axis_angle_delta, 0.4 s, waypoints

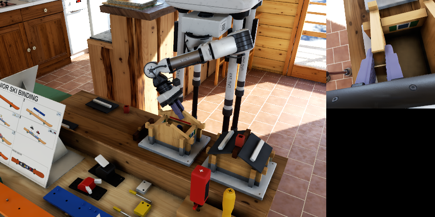R 637 106 102, 4 64 -76, 100 -5 1, 16. Base. Camera 1568 524 750, -75 -41 -52, -48 88 0

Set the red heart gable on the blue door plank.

position: 0.0 0.0 -1.0; rotation: -0.79 -0.48 0.37 0.1; gripper: 0.0
